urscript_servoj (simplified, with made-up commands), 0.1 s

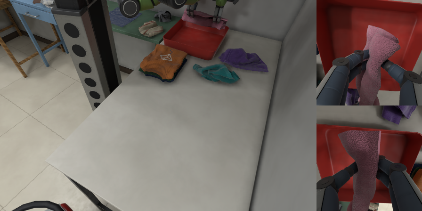R joints -53 45 48 22 -59 144, 477 354 169, 0 0 -100, -12 -99 0, 8, tips 0 -23 144, 12 2 146, -12 2 146. L joints 27 -16 132 -27 -86 -139, 331 403 168, 0 -1 -100, 30 96 -1, 7, tips 0 22 144, 12 -1 146, -12 -3 146. Torso joints 708. Base. Camera 364 -755 659, -13 64 -76, 98 20 0
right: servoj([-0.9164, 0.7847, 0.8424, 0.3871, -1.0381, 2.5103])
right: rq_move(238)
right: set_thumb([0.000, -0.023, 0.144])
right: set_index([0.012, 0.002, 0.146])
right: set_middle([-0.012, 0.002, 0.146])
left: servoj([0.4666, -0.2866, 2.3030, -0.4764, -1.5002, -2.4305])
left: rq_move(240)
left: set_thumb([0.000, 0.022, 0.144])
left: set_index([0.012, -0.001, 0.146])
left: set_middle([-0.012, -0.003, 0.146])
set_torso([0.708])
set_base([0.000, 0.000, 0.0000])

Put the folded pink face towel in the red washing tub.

right: servoj([-0.9466, 0.8995, 0.6165, 0.4077, -0.9319, 2.4735])
right: rq_move(255)
right: set_thumb([0.000, -0.012, 0.141])
right: set_index([0.012, -0.008, 0.141])
right: set_middle([-0.012, -0.005, 0.143])
left: servoj([0.5508, -0.2664, 2.2736, -0.4504, -1.4623, -2.4831])
left: rq_move(255)
left: set_thumb([0.000, 0.011, 0.141])
left: set_index([0.012, 0.008, 0.142])
left: set_middle([-0.012, 0.005, 0.142])
